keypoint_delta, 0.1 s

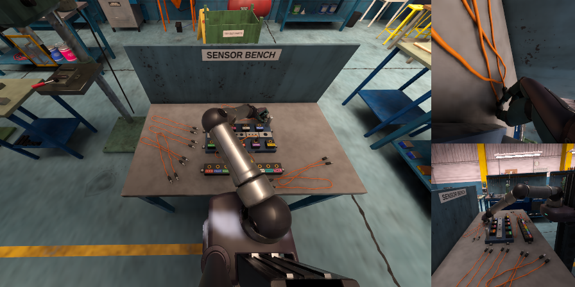R 336 750 666, 68 70 -22, 30 0 95, 3, tips 15 34 125, 15 60 127, 6 43 74, -10 40 66, -21 39 59. Base. Head 0 57. Camera 763, 0 84 54, 100 0 0

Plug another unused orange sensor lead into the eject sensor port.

R500501500502500503499501495t502515494i503483493m500500497r500500497l501500497 B500500500
